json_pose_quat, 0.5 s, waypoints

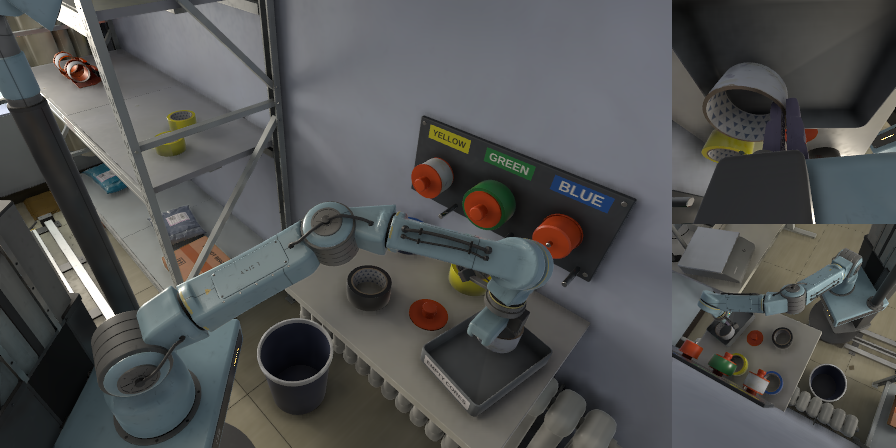R 719 79 68, 1 1 -100, -72 -70 -1, 3. Base. Camera 419 -417 746, -1 77 -63, 100 2 1
{"arm": {"position": [0.719, 0.079, 0.068], "rotation": [0.005, -0.921, 0.389, -0.001], "gripper": 0.003}, "base": [0.000, 0.000, 0.000]}

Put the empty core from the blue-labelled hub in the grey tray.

{"arm": {"position": [0.718, 0.079, 0.048], "rotation": [0.005, -0.921, 0.390, -0.001], "gripper": 0.000}}
